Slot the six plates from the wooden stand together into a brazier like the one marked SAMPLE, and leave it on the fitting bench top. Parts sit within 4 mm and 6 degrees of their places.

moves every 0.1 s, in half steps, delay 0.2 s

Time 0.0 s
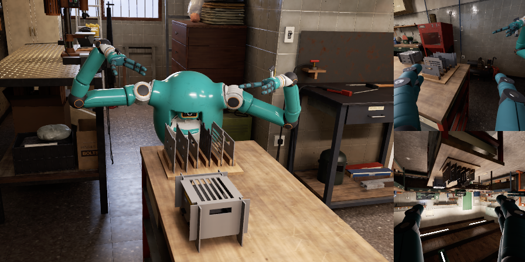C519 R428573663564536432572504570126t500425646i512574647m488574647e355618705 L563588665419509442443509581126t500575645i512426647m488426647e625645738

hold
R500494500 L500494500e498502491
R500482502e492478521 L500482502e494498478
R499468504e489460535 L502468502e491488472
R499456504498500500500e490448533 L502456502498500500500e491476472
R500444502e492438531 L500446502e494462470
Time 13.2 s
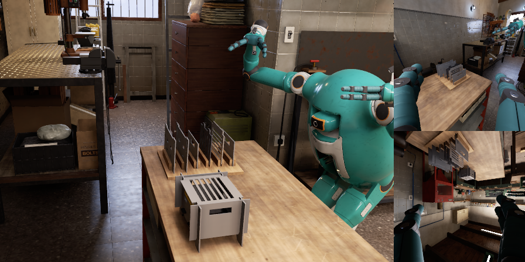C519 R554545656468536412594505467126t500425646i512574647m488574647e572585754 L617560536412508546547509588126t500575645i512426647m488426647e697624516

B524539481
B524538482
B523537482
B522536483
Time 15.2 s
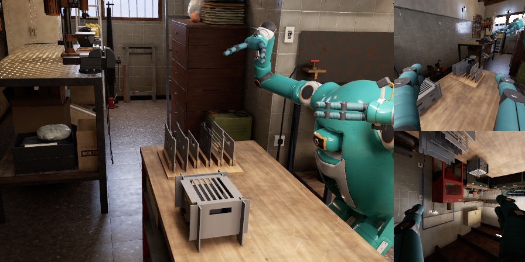C519 R546545616453536419587505452126t500425646i512574647m488574647e581585707 L588560487421508561561509578126t500575645i512426647m488426647e661624450

R494504499505494505500t500504500i500496500m500496500 L488504508497502497500t500496500i500504500m500504500
R486508497511488513500t500512500i500488500m500488500 L475508519493502496500t500488500i500512500m500512500
R479512495516484518500 L460512530491504496500t500488500i500512500m500512500
R475512494519480523500t500510499i500490499m500490499 L450514538487506493500t500490500i500511500m500511500
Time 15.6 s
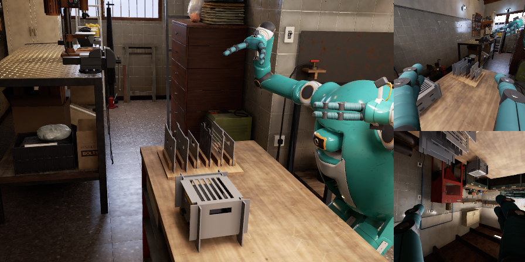C519 R545546616455537419589508454125t500428646i512571647m488571647e581585707 L586561488422510561562510578126t500572646i512429647m488429647e661624450

R475514492519478523500t500507500i500489500m500489500 L445516543486506491500t500493500i500511500m500511500
R475514492519478523500t500506500i500489500m500489500 L440518546486506491500t500495500i500511500m500511500
R477514493519476523500t500506500i500488500m500488500 L438518547485506493500t500495500i500511500m500511500
R477516493519476525500t500506500i500489500m500489500 L438518547483506492500t500494500i500511500m500511500
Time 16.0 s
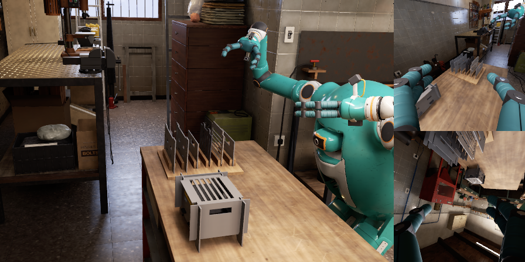C519 R540549614461542418591528471097t500441646i512555647m488555647e580584706 L575564496425521563566513574097t500559646i512445647m488445647e657617447

R477516491519476525500t500507500i500488500m500488500 L438518547484506490500t500492500i500511500m500511500
R478516489517476522500t500508500i500488500m500488500 L440516546486506491500t500491500i500511500m500511500
R480516489517476522500t500509500i500488500m500488500 L440518546485506493500t500491500i500512500m500512500
R480518487517474524500t500509500i500488500m500488500e475502482 L438518545483506492500t500491500i500512500m500512500
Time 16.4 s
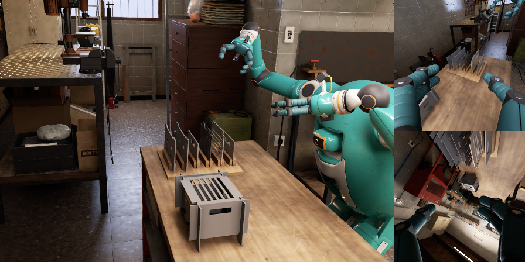C519 R535552612467547418588547492075t500449646i512541647m488541647e577582704 L562569507431533564571517568076t500551646i512458647m488458647e650603443

R480516487515474524500t500509500i500488500m500488500e472508479 L438516545484506490500t500491500i500512500m500512500
R480516487515474524500t500510500i500488500m500488500 L438518547486506491500t500492500i500513500m500513500e414472519
R482516488515474524500t500512500i500488500m500488500 L438518547485506493500t500489500i500513500m500513500e405490528
R483518486515474524500t500512500i500494500m500494500 L438520547485506493500t500488500i500506500m500506500e404492535
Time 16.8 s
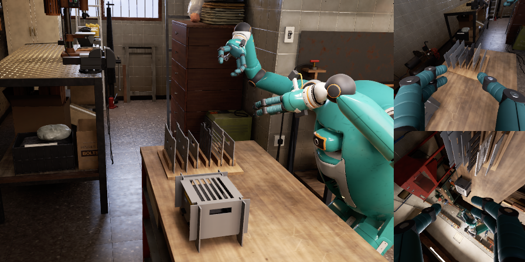C519 R531556610475551418578561515050t500460646i512527647m488527647e572582700 L549573517437546563576519562051t500540646i512472647m488472647e637590443

R483516486513474524500t500513500i500495500m500495500 L438514547483506492500t500487499i500505499m500505499e409484541
R485516486514474522500t500513500 L440516548484506490500t500486499
R485518486514472522500t500504499i500495499m500495499 L439518550484506490500t500496499i500505499m500505499
R485518484513472524500t500512495i500489496m500489496 L440520548486506491500t500488496i500512497m500512497
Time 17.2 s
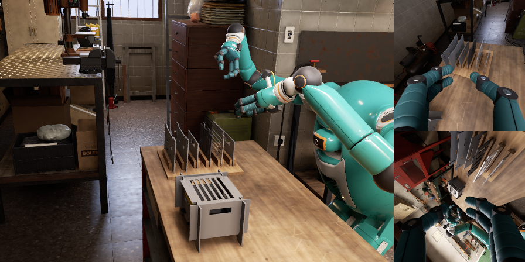C519 R528560607481556420561571536026t500475646i512518647m488518647e566584695 L536577527443557560580521556027t500526646i512482647m488482647e617588451

R487516485511472523500t500504499i500497499m500497499 L438518547485506493500t500498500i500501500m500501500
R489516487512472521500t500510497i500495498m500495498 L438518547483506492500t500489497i500506498m500506498
R487516487512472521500t500498502i500506502m500506502 L439518550483508492500t500501502i500495502m500495502
R487516487511472523500 L440518548485506493500
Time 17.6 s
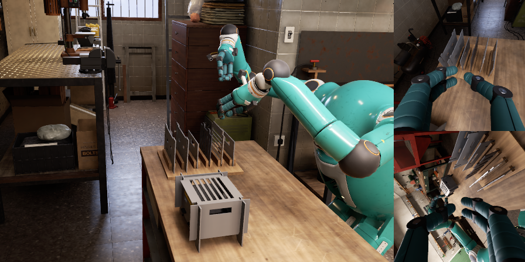C519 R525563603488561422538575553009t500485644i512511645m488511645e561585689 L522582537451567555584522549012t500517644i512488645m488488645e600584462

R489516485511470523500 L438518547486506491500
R489516487510470521500 L438518547484506490500
R489516487510470521500 L437518551483506492500
R491516488509470523500 L439520550485506493500i500499500m500499500
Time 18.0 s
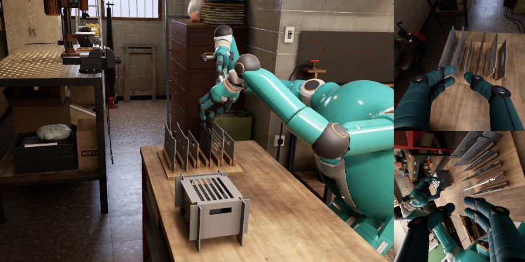C519 R522567601495566425513575565016t500483645i512516646m488516646e556586683 L509586547459577550589520542015t500517645i512485647m488485647e587579477

R492516488509470523500 L447528545489504493500
R491514488510470521500 L454536541491504496500
R491514488510470519500 L463542535
R492514488508470518500 L475542527
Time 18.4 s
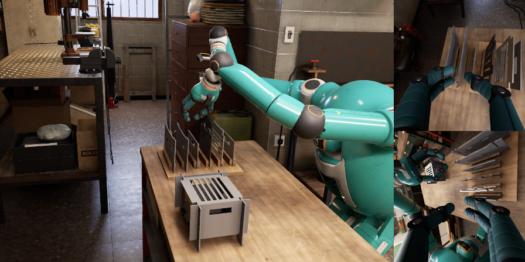C519 R520571598500571429485570570016t500483645i512516647m488516647e553586678 L497592557466584543591519536016t500517646i512484647m488484647e578573497

R494512490507476516500e496490491 L484536517
R495506495504484511500e502484502 L490524510
L496512507
R500502500
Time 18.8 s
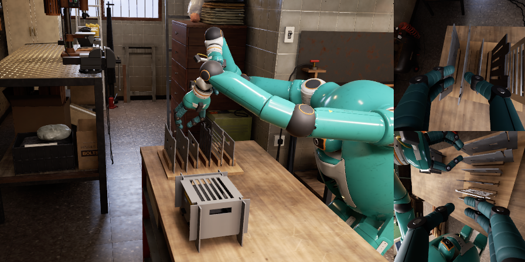C519 R519573596504575434463563569016t500483645i512516647m488516647e550585673 L492600562466584542592519535017t500517646i512484647m488484647e575575505

hold
L498500500
hold
L500500500
L502500502
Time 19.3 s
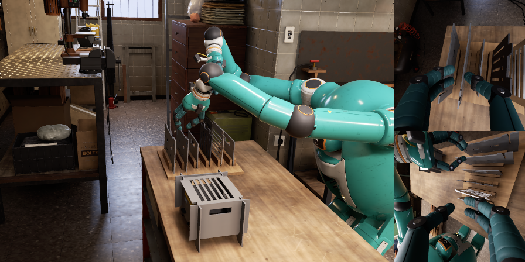C519 R519574596505575434461562568016t500483645i512516647m488516647e550584673 L492601563466584542592520535017t500517646i512484647m488484647e575576506

L502510511498500502500
L501522521497500503500
L498538528
L493550531
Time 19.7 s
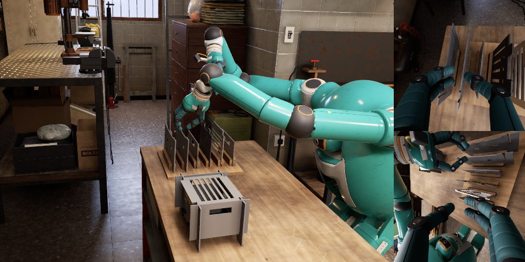C519 R519574596505575434461562568016t500483645i512516647m488516647e550584673 L492603565465584541591521535017t500517646i512484647m488484647e575576506

L492548527
L491536521
R500500500 L495520511
L499508504
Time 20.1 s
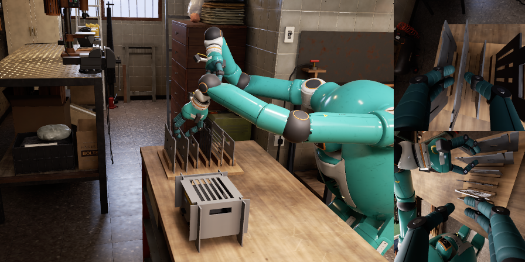C519 R519574596505575434462562568016t500483645i512516647m488516647e550584673 L491612571465584541591521535017t500517646i512484647m488484647e574581509

hold
hold
Lt500496500i500505500m500505500
Lt500495500i500506500m500506500
Lt500495500i500506500m500506500
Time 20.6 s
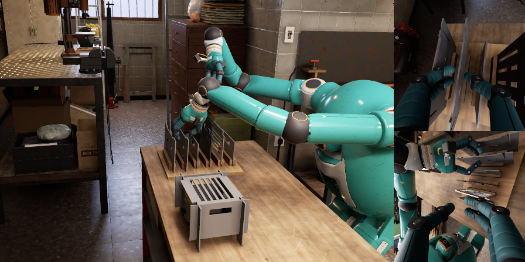C519 R519574596505575434462562568016t500483645i512516647m488516647e550584673 L490614572465584541591521535017t500517646i512484647m488484647e574582510

Lt500495500i500506500m500506500
Lt500495500i500506500m500506500
Lt500495500i500506500m500506500
Lt500499499i500502499m500502499
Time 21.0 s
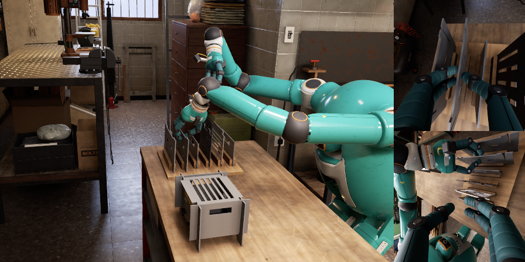C519 R519574596505575434462562568016t500483645i512516647m488516647e550584673 L490614572465584541591521535004t500512646i512490647m488490647e574582510

Lt500488494i500510495m500510495
Lt500477486i500518489m500519489
Lt500470481i500524486m500525486
Lm500524486
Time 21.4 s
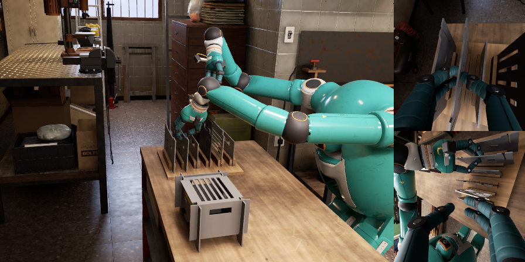C519 R519574596505575434462562568016t500483645i512516647m488516647e550584673 L490614572465584541591521535000t500509645i512493647m488493647e574582510

Lt500472482
hold
hold
L500496498
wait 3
L502476500
L505454497
L511444478501494496500
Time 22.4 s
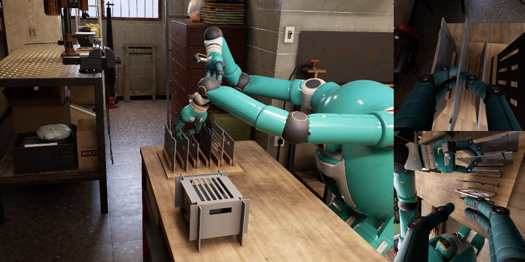C519 R519574596505575434462562568016t500483645i512516647m488516647e550584673 L490614571465584541591521535000t500507644i512494646m488494646e574582510

L519448451505486489500
L529458427508478483500
L539472410508472483500
L548488404507468485500
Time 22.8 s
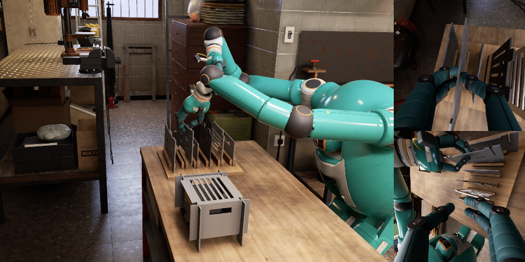C519 R519574596505575434462562568016t500483645i512516647m488516647e550584673 L493603565466585541590516541000t500507644i512494646m488494646e574577507

L556496408506466491500
L562502416503464495500e547524402
L567506423500462498500
L572508436500464498500
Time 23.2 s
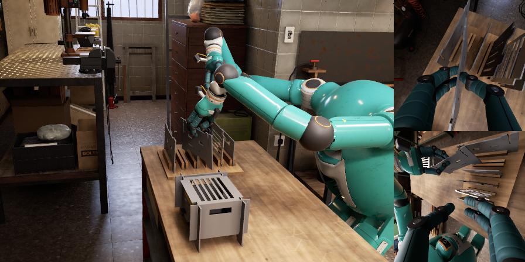C519 R519574596505575434462563568016t500483645i512516647m488516647e550584673 L504601545464586536578506563000t500507644i512494646m488494646e581578488

L574506447500464498500
L574508455502462498500
L569506460502462498500
L559506464500464498500
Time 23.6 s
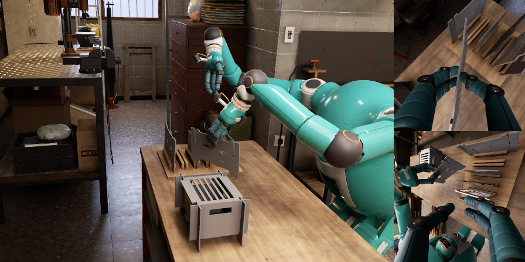C519 R519574596505575434462563568016t500483645i512516647m488516647e550584673 L519603531456586526558505582000t500507644i512494646m488494646e593582470

L550504468500464498500
L544504471502462498500
R500502500502498502500 L543504473502462498500
R499506496503492505500 L544504471500462500500
